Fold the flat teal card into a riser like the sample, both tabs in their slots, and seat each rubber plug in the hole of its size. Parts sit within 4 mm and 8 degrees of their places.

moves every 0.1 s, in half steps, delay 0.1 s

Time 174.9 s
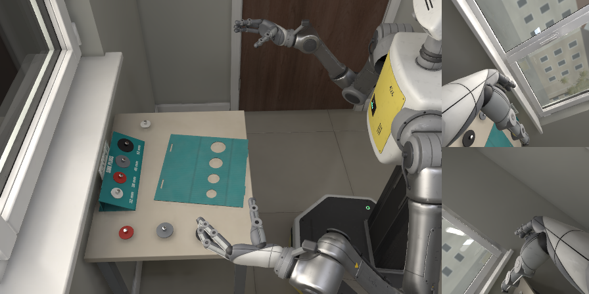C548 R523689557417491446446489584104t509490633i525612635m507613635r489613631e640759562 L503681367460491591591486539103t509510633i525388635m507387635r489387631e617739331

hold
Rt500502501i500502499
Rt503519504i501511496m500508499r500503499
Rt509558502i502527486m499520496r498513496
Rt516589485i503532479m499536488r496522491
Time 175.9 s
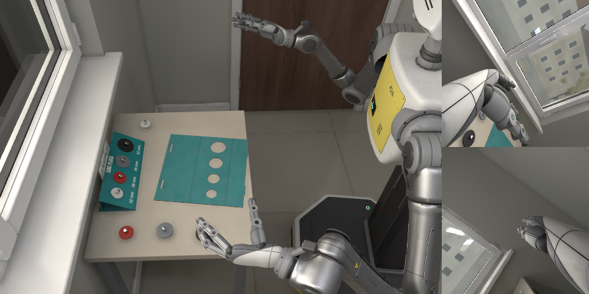C548 R523689557417491445446489584039t530601605i529652608m505661614r482654608e640759562 L503681366460491591591486539103t509510633i525388635m507387635r489387631e617739331

Rt497482498i490446530m499432522r502449522
Rt495462492i493417523m501395491r505406500
Rt494453485i497428508m503412451r507408458
Ri500456498m501459449r506449443
Rm501492479
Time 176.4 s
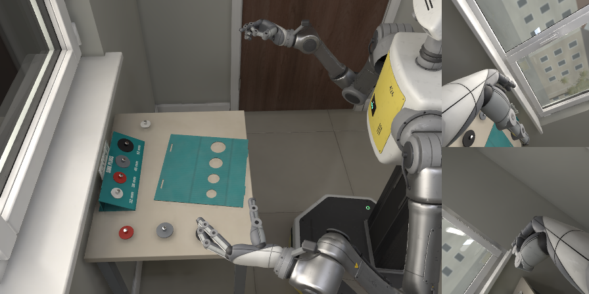C548 R523689557417491445446489584000t523558596i518567638m506550594r488547594e640759562 L503681366460491591591486539103t509510633i525388635m507387635r489387631e617739331

Rt499494496m501499493
Rt500496498i500495499r500500497
R500498498496496500500i500495499m500500497 L498504502500500498500
R496496492490490501500 L488516507500498492500
R489490483478478501500 L475536515497494480500
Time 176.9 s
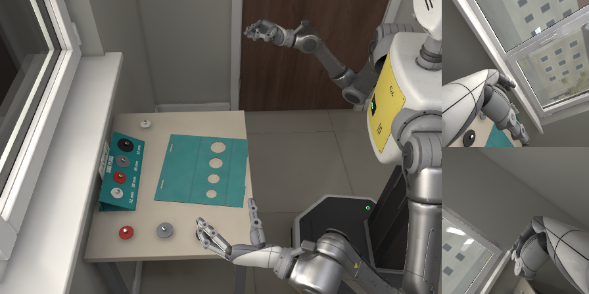C548 R523689556418490444445491583000t523548587i518553635m507547580r489543572e640759562 L503682366460491591591485539103t509510633i525388635m507387635r489387631e616739331

R483482473462462502500 L455560526494490468500
R482472467446452503500 L442580539490486458500
R484464471438448503500e461490518 L437590553484480457500
R487458479434448504500e452500497 L444590569474476459500
R491452486430450504500e445510479 L453580587462474468500
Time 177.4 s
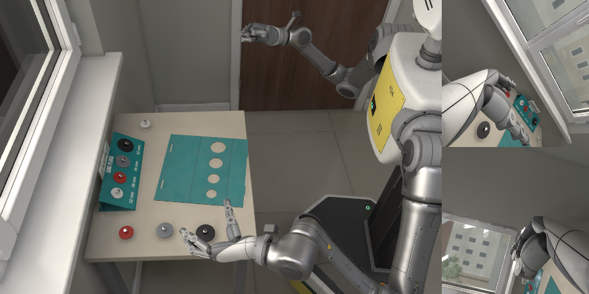C548 R520682548442462428419519556000t523548587i519551634m507547580r489543572e634755568 L489701375449513585577463551103t509510633i525388635m507387635r489387631e607739333

R494450494428452502500e442514465 L469564604451472481500
R496452502426454498500e442514461 L490542621442474497500
R493456510426456494500e446510463 L515520631437480513500
R491462515425456490500e452508468 L539500634435490527500
R485470515427458488500e461504476 L561490629440498535500
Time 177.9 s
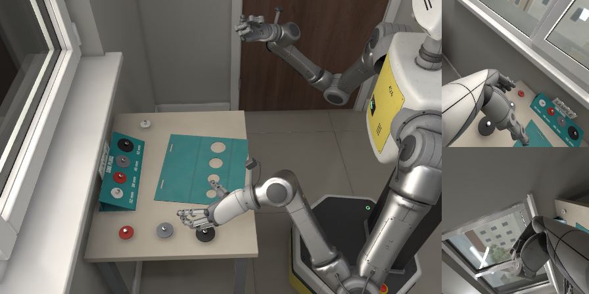C548 R518668550468418453409540492000t523548587i519551634m507547580r489543572e618758560 L486715406432550553560497580103t509510633i525388635m506387635r489387631e584745351

R481478513427460484500e467502484 L578488620444506539500
R474486509429460478500e473498489 L590492611446514541500
R468494508429460474500e480496497 L598500603448518541500
R464502502430460472500e486492507 L603510597448522539500
R462510498430462470500 L605528589446522535500
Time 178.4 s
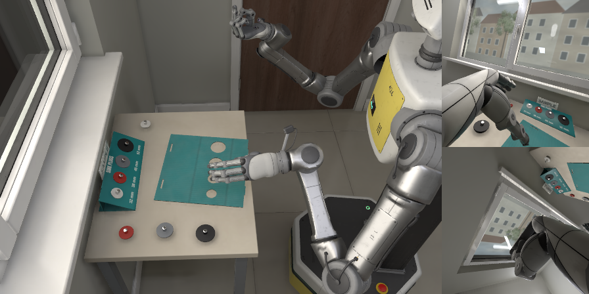C548 R511664554461408494427535442000t523548587i519551634m507547580r489543572e613758558 L505713430419546537557549566103t509510633i525388635m506387635r489387631e583749358

R460518492432462466500 L600546581444522531500
R459524484434460463500 L592568571439522525500
R459532476434460461500 L577588560439520519500e523498477
R458536466436462459500 L559608547439516511500e515494479
R460542458436462455500 L540614534444512503500e511496485
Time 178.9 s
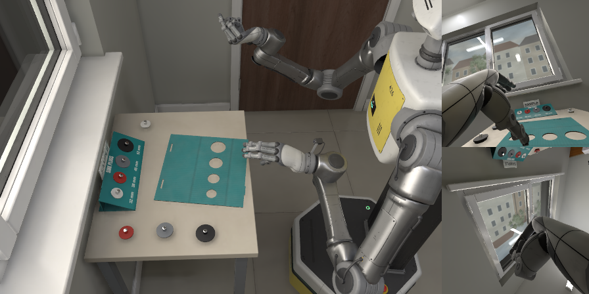C548 R498672552431432525461506408000t523548587i519551634m507547580r489543572e612754565 L528729448414543527548585521103t509510633i525388635m506387635r489387631e591752357

R461546452437464453500 L521608521452510493500e507496490
R467550446437464453500 L503586512463506484500e502498494
R469552440439466451500 L484554505477504475500
R472554431441466449500 L474526501486502471500
R478558427441468445500 L468512502490502466500
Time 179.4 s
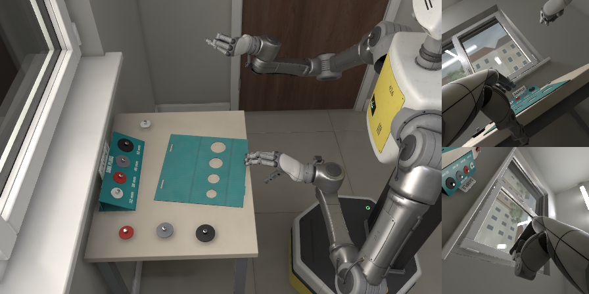C548 R487686539405482524484464408000t523548587i519551634m507547580r489543572e610743580 L529751452420559515558581490103t509510633i525388635m506387635r489387631e592752355

R486558423441470443500 L466508502492500466500
R490558418443474441500 L466504502494500466500e465494516
R495558414445476439500 L468504502494500468500e459490514
R501558414446480435500 L468506502494500470500
R505556414448484433500 L474504501497500474500
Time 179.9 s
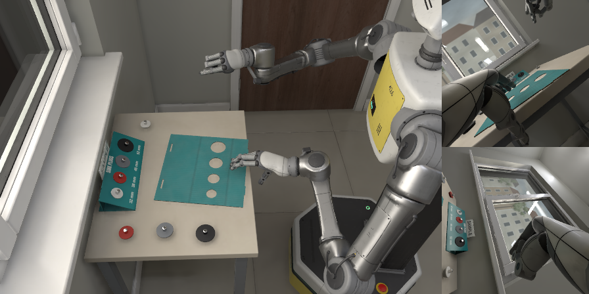C548 R484705518407538496475431432000t523548587i519551634m507547580r489543572e601732588 L521754453441580511578560485103t509510633i525388635m506387635r489387631e585750359

R511556413450488433500 L482502501497500482500
R515554413452492430500 L492500500497500490500
R518552415456496426500
R520548421460502424500 L500496498500500498500
R520548427464508424500
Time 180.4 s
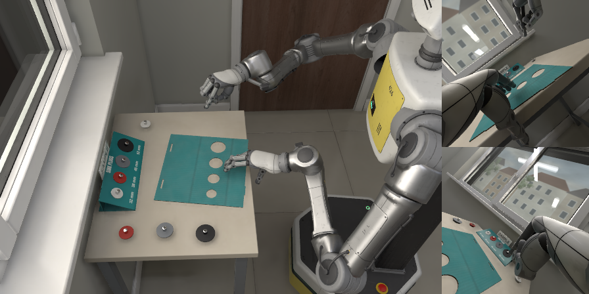C548 R488721495446576465435436460000t523548587i519551634m507547580r489543572e589725586 L518755453451586509585550484103t509510633i525388635m506387635r489387631e580749361

R518546433468516426500
R515544441474520427500
R511544449481522439500
R506548460488518457500
R502552468495512474500
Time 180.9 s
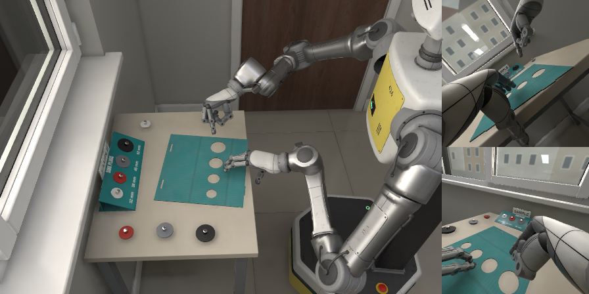C548 R493735479490585448404479484000t523548587i519551634m507547580r489543572e577726576 L518755453451587509585550484103t509510633i525388635m506387635r489387631e580749361

R497552474499504488500
R495546480
R495532488
R500518492
R502506496
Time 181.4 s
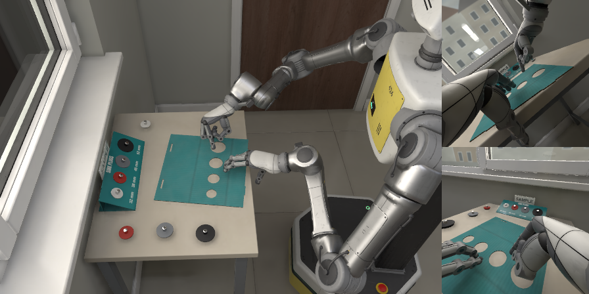C548 R492746473495585448402487487000t523548587i519551634m507547580r489543572e576732568 L518755453451587509585550484103t509510633i525388635m506387635r489387631e580749361

hold
R502498500
hold
hold
hold
R504496500
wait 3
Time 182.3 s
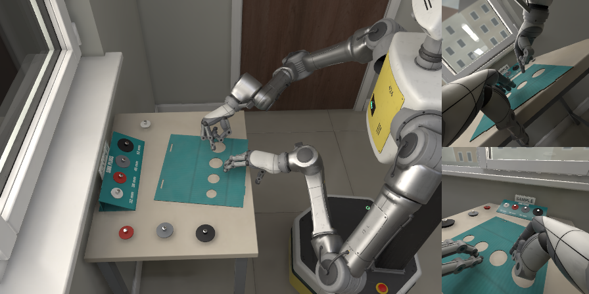C548 R493746473495585448402487487000t523548587i519551634m507547580r489543572e576732568 L518755453451587509585550484103t509510633i525388635m506387635r489387631e580749361

R502498502 L504504502
L504510504
R504498502 L502518504
R508498502 L502522502
R518500501 L502522500
R528502499 L504516500e502500496
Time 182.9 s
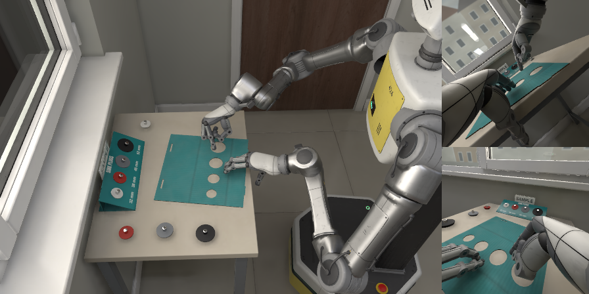C548 R493746474495585448402487487000t523548587i519551634m507547580r489543572e576733568 L518759454451587509585550484103t509510633i525388635m506387635r489387631e581750361

R536504498 L508512500500500502500e504500496
R538504496 L516510499500500504500e512504495
R538504496 L530510498502500508500e524508493
R538502496 L542510496503500510500i500503501m500504501e534510490
R532502496 L546510496503500512500e537510488
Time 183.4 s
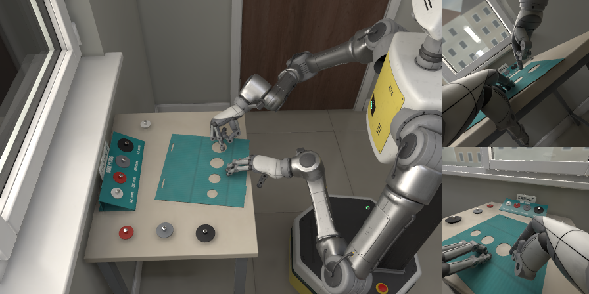C548 R502747473495585448402486488000t523548587i519551634m507547580r489543572e582737570 L522762453447584510583554485103t509510633i525385634m506384635r489387631e586752359

R524500497 L546510496503500512500i500504501m500505501e537508488
L538510496501500510500m500506501
R504500500 L528508497500500506500i500504502
L516506497500500502500m500506501
Li500505502
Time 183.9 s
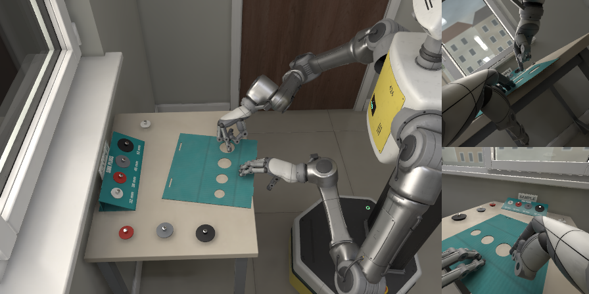C548 R506748473495585448402486488000t523548587i519551634m507547580r489543572e584737570 L530763453439579511577562486103t509510633i525386634m506385635r489387631e593753358

hold
Lm500507501
hold
R498496500 L502496498i500505502
R494496500 L500486498m500508501
R488494503500502500500 L496476500498500494500i500505502
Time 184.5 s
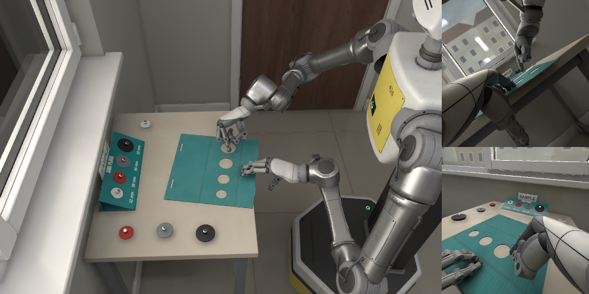C548 R506748473495585448402486487000t523548587i519551634m507547580r489543572e584737570 L531762453439578512577562486103t509510633i525389635m507388635r489387631e593753357

R486492503498504500500 L488468501497502490500
R486492505 L480468501497502484500i500497499m500497500e458490510
R488494503500502500500 L476476501497502480500i500495498m500495499
R496496502 L482494503497502484500i500496499m500495499
R506498500 L492510500498502492500
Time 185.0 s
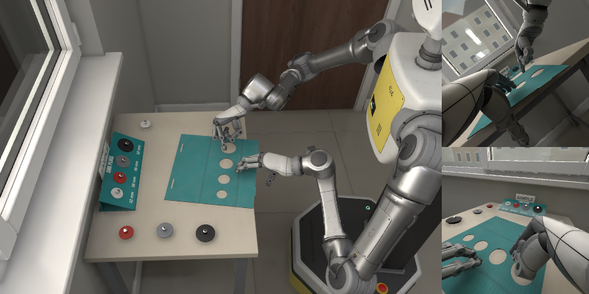C548 R502747473494585447401487490000t523548587i519551634m507547580r489543572e582736570 L526757453449585511584552483103t509510633i525389635m507389635r489387631e587752359

R514502499e506502504 L500520498
R518504497e508502504 L504520500
R518504497e508504502 L504516500
R516504497e508506500 L506512500502500504500
R514502499e508506500 L514512497503500510500
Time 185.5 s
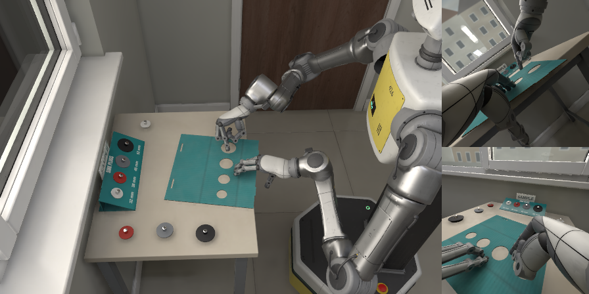C548 R505747473494585447401487490000t523548587i519551634m507547580r489543572e583737570 L526761453450586510584551482103t509510633i525387634m506386635r489387631e587752359

R510500499e506504500 L522514497503500516500m500502501
Re502502500 L526514497503500518500
R504500498 L522512497503500514500i500503501m500504501
L512508497502500508500i500504501m500505501
L506504500
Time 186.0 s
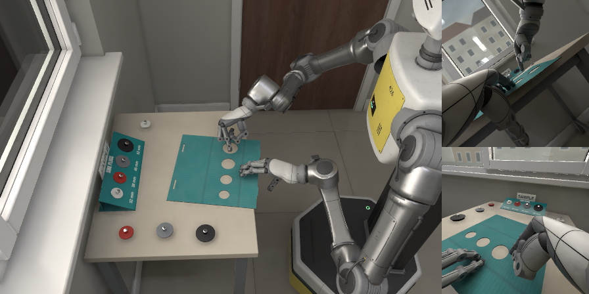C548 R507748473494585447401487490000t523548587i519551634m507547580r489543572e585738570 L530763452440579512577562484103t509510633i525385634m506384635r489387631e593753356

Li500504502m500506501
Li499505502
Lt501496501i500506502m500505501r500502500
L502496500t501493501i500502501m500503501r500505500
R500498500 L504488500m500502500r500508500
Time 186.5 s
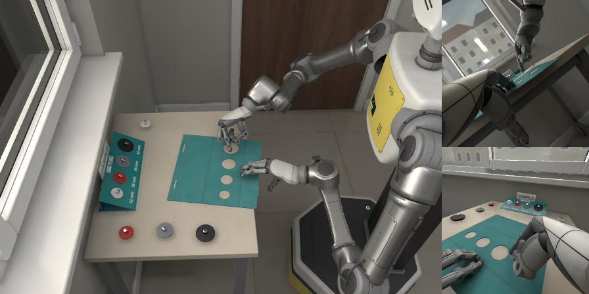C548 R507748473494585447401487490000t523548587i519551634m507547580r489543572e585738570 L530763452439578513576563484103t509508634i525386634m506385635r489388631e594753356

R494504500 L508480506500500502500t501496500r500505500
R488510501 L519478513503500510500t501497500r500505500
R486516501 L538490528505500522500t500498500i500501500m500502500r500499500
R490518501 L554504539506500532500t500486501i500508502m500506501r500499500e528522529
R498518500 L563512547508500538500t500499500i500500499m500503500r500502500e526524535
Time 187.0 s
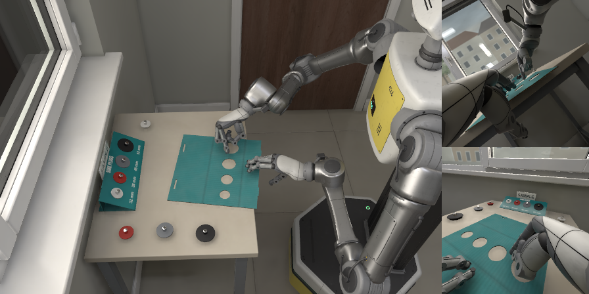C548 R504751473494585447401487489000t523548587i519551634m507547580r489543572e585739569 L537760457429569515568572486089t511498634i525395637m506390635r489394631e598756360

R500518500 L561516547508500540500i500499498m500505500e522524537
R502514500 L552524543508500540500i500500498m500504500e516520539
R502512500 L540534536508500540500i500501498m500505500e504514538
Ri500502501 L515552523508502538500i500500499m500504500e488508531
L491564513508502538500t500494500i500502500m500501500e476506529
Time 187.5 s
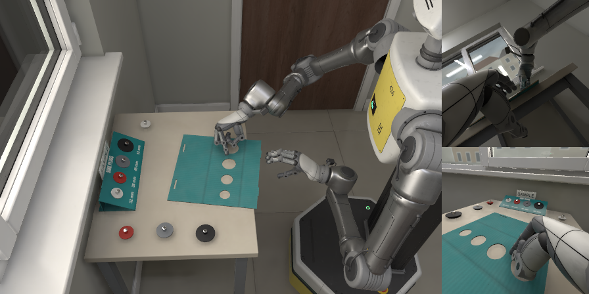C548 R504753473494585447402486490000t522548587i519550634m507547580r489543572e586739569 L547764467411543517542591492087t510500634i524397635m506396635r489397631e602760368

Ri499503501 L468556506508502532500t501481500i500510501m500504500e468502532
L458540504505500524500t500498500i500503500m500502500
R504512498i499504501 L458520504503500512500t499507500i500498500m500501500
L466508504500500506500t498511499m500499500
Ri499505502 L480500503
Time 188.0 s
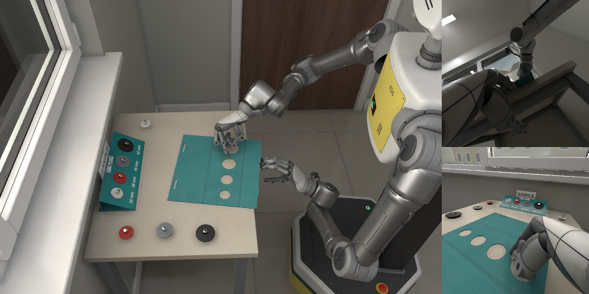C548 R504753473493585447402486490000t522548587i519550634m507547580r489543572e586740569 L539774469404521520521598496081t511497634i524400636m506399635r489397631e595761376

hold
Lt500501500
hold
Ri499503501
R502516498 L500494500
L498488500
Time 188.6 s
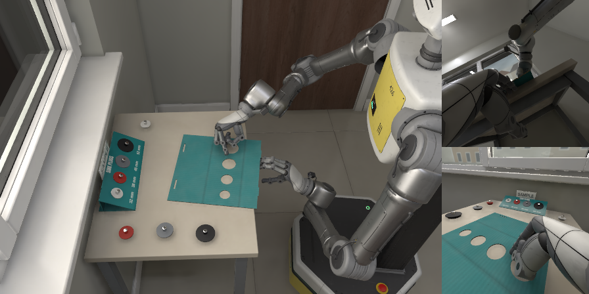C548 R504753473493585447402486490000t523548587i519551634m507547580r489543572e586740569 L537774469404521519520598496085t510500634i524399636m506399635r489397631e593761376

R504520500i499505502 L496482500
L496476498500500498500
Ri499506502 L500470498500500494500
R502520498502500498500i498506502 L500466498497500490500m500498500
R504520498i498507502 L498464500497500488500
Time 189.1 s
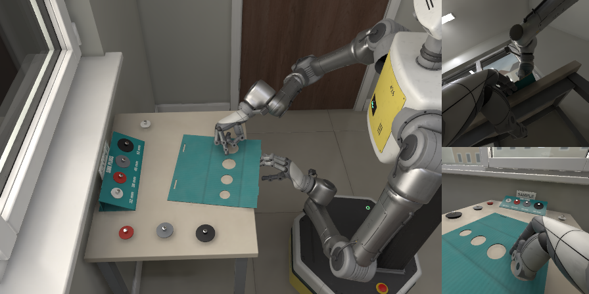C548 R504753473493584447402485490000t523548587i519550634m507547580r489543572e586740569 L537770469405523519522597496083t510500634i524399636m507402635r489397631e593760374

R506520498 L494464500497500486500m500494500
R508522498 L490466501497500486500m500491500
R510522497 L486468501497500486500m500490500r500497500
R510522497 L482470501497500486500m500489500r500496500
R510522495 L480474501497500484500m500489500
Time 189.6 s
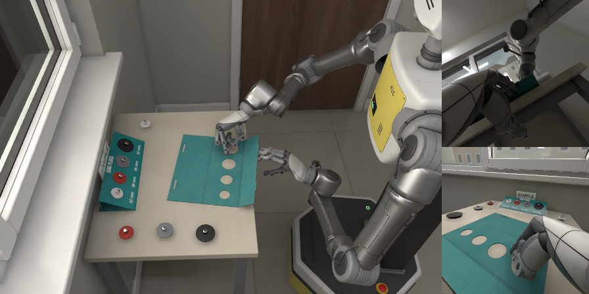C548 R505753473493584447402485490000t523548587i518554635m507547580r489543572e587740569 L536762469408534519533594493083t510500634i524399636m506403635r489399632e594759371

R510522495 L480478501497500484500m500489499e488496497
R510522495i499501500 L478480501497500486500
R510522495i500499500 L476484501497500486500r500499499
L476486501497500486500
R508522496i500497499 L478492501497500486500m501492500
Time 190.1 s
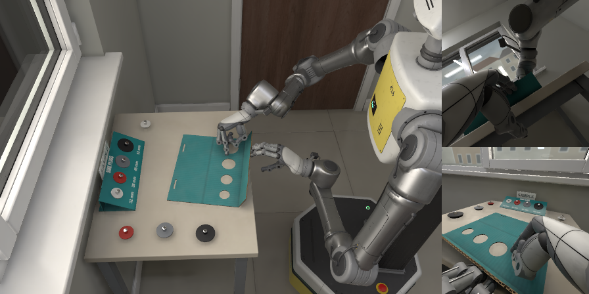C548 R506753473492584447402484490000t523548587i518557636m507547580r489543572e588741569 L532758469413546517545589491085t510500634i524399636m506398635r489397631e592759371

L484496501497502490500i501499499r500500501
Ri500496499 L494502500500500498500
R504524496t500499500i500494498 L504508500500500508500i501498499
R502524496 L518514499503500516500i500499500r500501500
R498524496i501494498 L524520497503502520500
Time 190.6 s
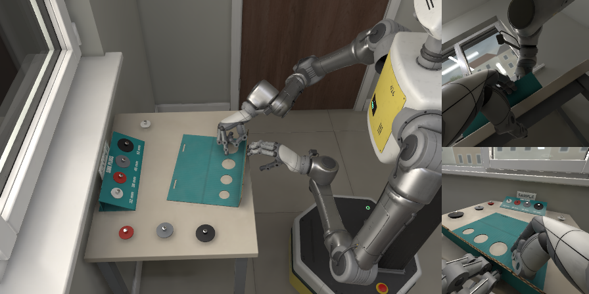C548 R506752473492584447402484489000t523548587i517558636m507547580r489543572e588741569 L531757469414548517547588491086t510500634i525398635m506398635r489397632e592759371

R496524496i501493498 L526528497505502520500
R496522496i501493498 L524534497505502520500m500495500
R498522498 L518534499503500516500m500497500r500499500
R500522498i501494498 L512526499501500512500m499500500
L506514500500500506500m499505500
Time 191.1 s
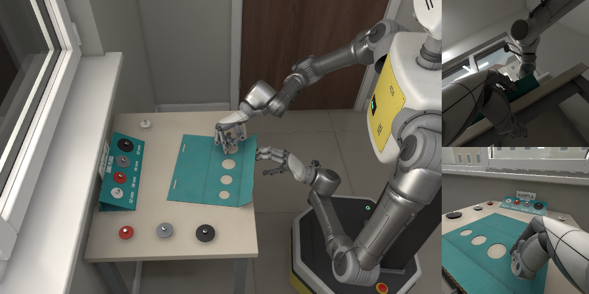C548 R504753473493584447402485490000t522548587i519551634m507547580r489543572e586740569 L536764469407531519530595494089t510500634i525398635m507391635r489398631e594760372

L502506500m500506500
R504520498i500497499 Lm500505500
hold
hold
Ri500498499
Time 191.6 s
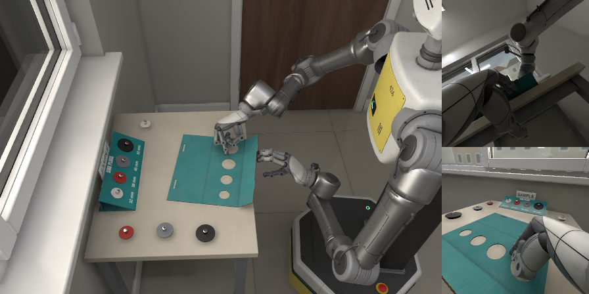C548 R503753473493584447402485490000t522547587i519549634m507547580r489543572e586740569 L537765469406529519529596494086t510500634i525398635m506398635r489397631e594760372

hold
L498500498
Ri500497499
Ri500498499
Ri500499500
Ri499500500
R506516500 L502498500500500502500t501497500i500505500m500504500r500503500
R504508500502500498500i499501500 L500496500t501493500i500509500m500507500r500506500
